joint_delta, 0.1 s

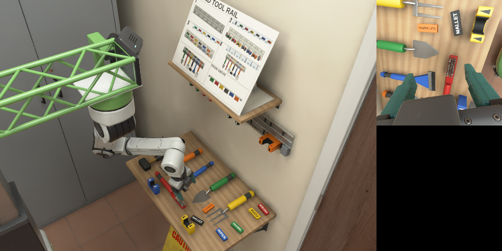R joints -94 40 130 139 -18 -98 21, 564 -67 157, 28 0 -96, -91 -32 -27, 82. Torso joints 595. Base. Camera 54 -841 1375, 41 61 -68, 83 -56 0

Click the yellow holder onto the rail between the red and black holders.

R554453504448488467536500 B500500500
